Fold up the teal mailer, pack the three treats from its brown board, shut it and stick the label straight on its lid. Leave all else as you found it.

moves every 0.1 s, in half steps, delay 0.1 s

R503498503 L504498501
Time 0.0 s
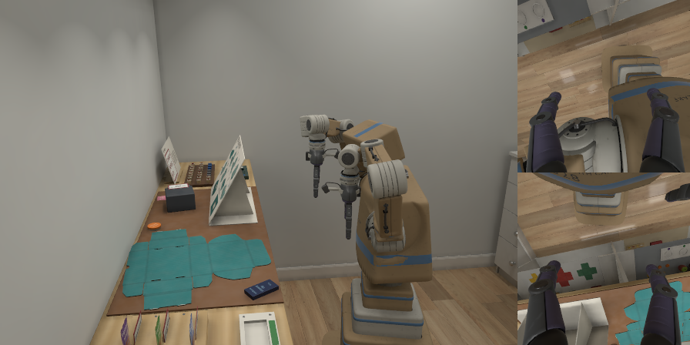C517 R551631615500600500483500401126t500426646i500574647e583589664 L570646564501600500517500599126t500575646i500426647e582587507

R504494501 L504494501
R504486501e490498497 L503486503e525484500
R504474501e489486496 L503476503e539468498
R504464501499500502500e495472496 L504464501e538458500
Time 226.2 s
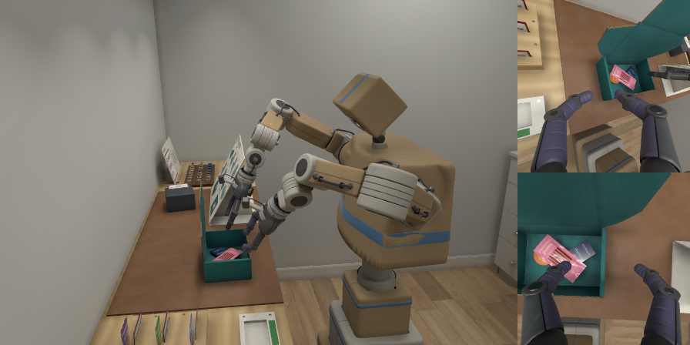C517 R471644577458591495490500599094t500443646i500553647e518564628 L489626505447572544503450586032t500525647i500476646e559567431

R502504502t500507500i500488500 L477480510555466475500
R504504502t500507500i500488500 L477480510553470475500
R504504502t500508500i500489500 L479480510553472473500
R504504502t500508500i500495500 L477478510555472469500
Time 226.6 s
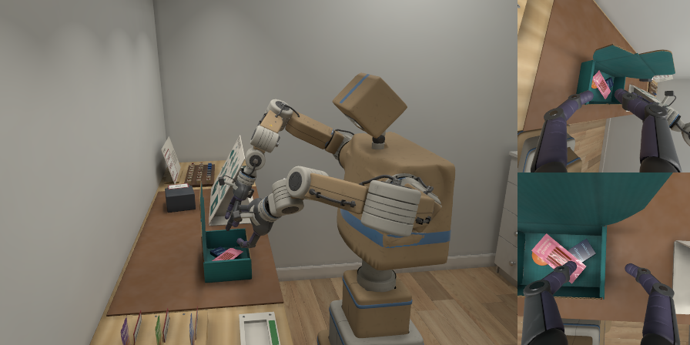C517 R471645577458591495490500599071t500452646i500539647e517565628 L483622507448562558472423557032t500525647i500476646e560573427

R502504502t500508500i500496500 L475480510553474467500
R502504502t500509500 L475480510552476465500
R502504504t500501500i500495500 L477478512552478463500
R504504502t500504499i500490498 L477478512552480461500
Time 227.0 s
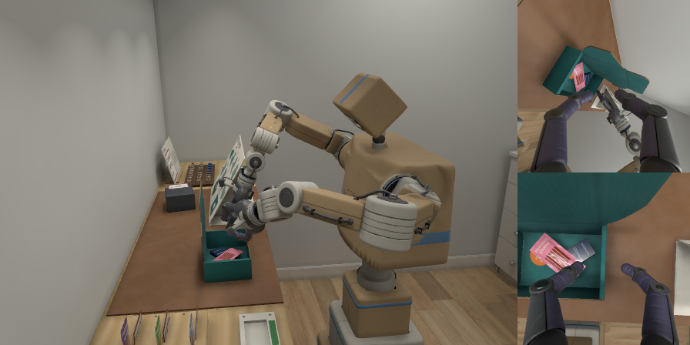C517 R471647577458591495490500599055t500462646i500533647e517566628 L477617509451549572440421512032t500525647i500476646e558581425

R504504502t500501500i500499500 L477480512552482461500e483522504
Rt500506499i500496499 L477480512550486459500
Rt500503501i500505501 L475478512550486457500
R502498502 L475480512551488455500
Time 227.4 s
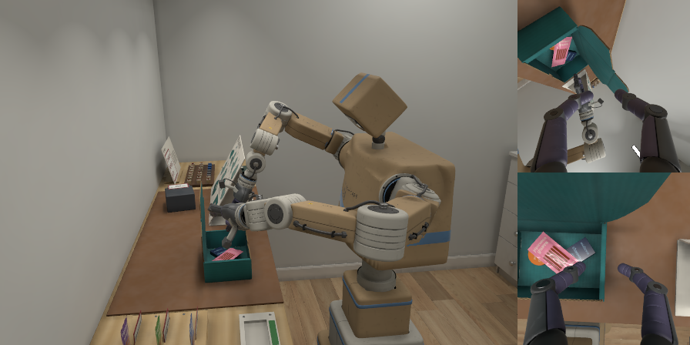C517 R471648577458591495490500599046t500466646i500529646e517566628 L471613512455534582418447477032t500525647i500476646e554586426

L475480512549492454500
L475478512547494452500
L479480512542496456500
L487486509529498471500
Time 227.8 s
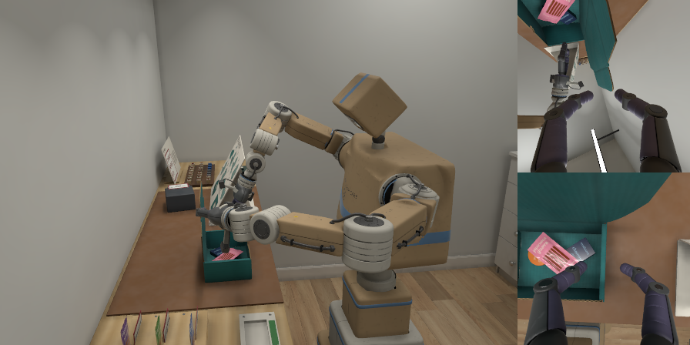C517 R471648577458591495490500599050t500466647i500533647e517566628 L465609514460520590408489462032t500525647i500476646e549593429

hold
hold
hold
R504508502t500506500i500495500 L494500518500498500500
